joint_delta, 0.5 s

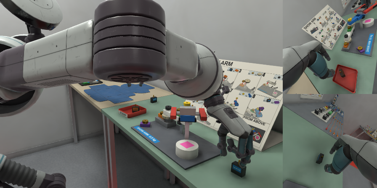R joints -32 129 54 103 69 -93 129, 767 -398 66, 0 -2 -100, 22 -97 2, 32, tips 22 22 153, 21 94 155, 9 54 93. L joints 126 77 -82 135 73 -64 38, 608 250 171, 4 -1 -100, -91 41 -4, 25, tips 21 -26 153, 22 -90 154, 9 -55 93. Torso joints 285. Base. Camera 332 -915 458, 25 93 -28, 96 -26 -2

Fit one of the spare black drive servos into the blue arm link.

R493510503488507500510499t500501500i500500500m499500500 L499500500500500501500500t500500500i500500500m500500500 B500500500
